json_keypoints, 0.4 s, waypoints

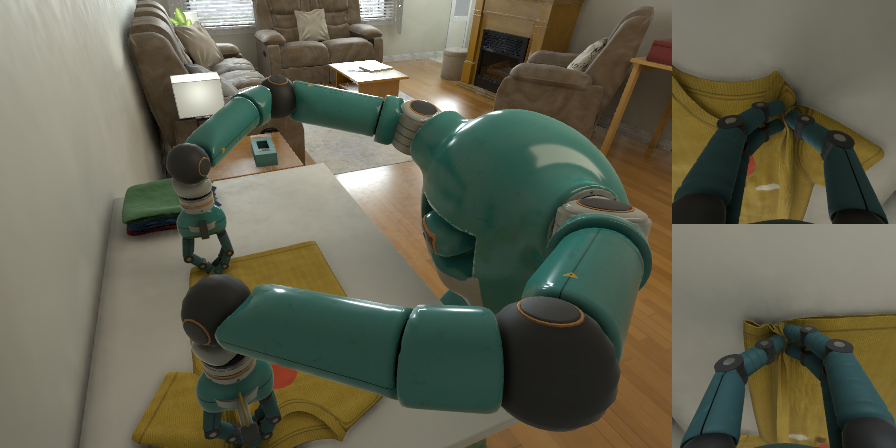R 588 -181 19, 0 -1 -100, -100 -1 0, 0, tips 0 -7 145, 12 7 146, -12 7 146. L 589 195 20, 0 0 -100, 100 0 0, 0, tips 0 10 146, 12 -7 147, -12 -6 147. Base. Camera 582 508 555, -31 -77 -56, -93 37 0
{"right": {"points": [588.0, -179.9, 139.2, 598.0, -180.7, 19.2, 578.0, -181.0, 19.2], "thumb": [0.0, -6.9, 145.0], "index": [11.5, 7.0, 146.1], "middle": [-11.5, 7.5, 146.3]}, "left": {"points": [588.5, 194.4, 139.7, 598.8, 194.6, 19.7, 578.8, 194.6, 19.7], "thumb": [0.0, 9.6, 146.3], "index": [11.5, -6.7, 147.1], "middle": [-11.5, -5.9, 146.7]}, "base": [0.0, 0.0, 0.000]}

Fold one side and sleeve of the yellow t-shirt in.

{"right": {"points": [585.8, -181.0, 159.8, 598.2, -181.6, 40.0, 578.2, -181.8, 39.6], "thumb": [0.0, 14.5, 132.7], "index": [11.5, -9.9, 137.7], "middle": [-11.5, -9.7, 137.8]}, "left": {"points": [587.3, 195.2, 159.5, 599.4, 195.3, 39.7, 579.4, 195.4, 39.3], "thumb": [0.0, -16.2, 131.8], "index": [11.5, 12.7, 136.8], "middle": [-11.5, 12.3, 137.5]}, "base": [0.0, 0.1, 0.000]}
